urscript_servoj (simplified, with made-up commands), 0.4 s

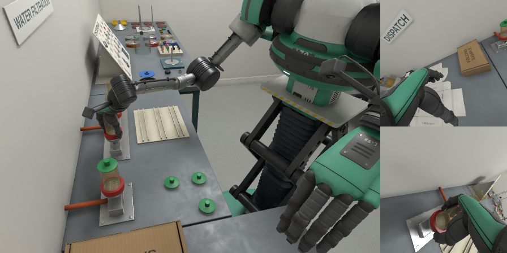R joints 38 14 -19 73 -17 -104 77, 558 -324 93, -8 -5 -100, 25 -97 3, 58, tips 14 10 124, 21 83 125, 4 83 126, -13 77 122, -28 80 109. L joints 102 82 -93 130 66 -69 52, 440 270 287, 1 0 -100, -100 0 -1, 96, tips 15 12 123, 21 -106 124, 4 -106 125, -13 -107 122, -28 -104 102. Torso joints 326. Camera 714 331 585, -48 -64 -60, -82 57 3
right: servoj([0.6713, 0.2451, -0.3250, 1.2801, -0.3047, -1.8195, 1.3462])
right: rq_move(100)
right: set_thumb([0.014, 0.010, 0.124])
right: set_index([0.021, 0.083, 0.125])
right: set_middle([0.004, 0.083, 0.126])
right: set_ring([-0.013, 0.077, 0.122])
right: set_little([-0.028, 0.080, 0.109])
left: servoj([1.7731, 1.4379, -1.6203, 2.2691, 1.1477, -1.2077, 0.9103])
left: rq_move(0)
left: set_thumb([0.015, 0.012, 0.123])
left: set_index([0.021, -0.106, 0.124])
left: set_middle([0.004, -0.106, 0.125])
left: set_ring([-0.013, -0.107, 0.122])
left: set_little([-0.028, -0.104, 0.102])
set_torso([0.326])

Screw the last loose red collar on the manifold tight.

right: servoj([0.4277, 0.5386, -0.3171, 1.6490, 0.1343, -1.3766, 0.6767])
right: rq_move(77)
right: set_thumb([0.015, 0.006, 0.124])
right: set_index([0.021, 0.087, 0.125])
right: set_middle([0.004, 0.088, 0.126])
right: set_ring([-0.013, 0.089, 0.122])
right: set_little([-0.028, 0.089, 0.109])
left: servoj([1.7723, 1.4379, -1.6208, 2.2677, 1.1474, -1.2062, 0.9094])
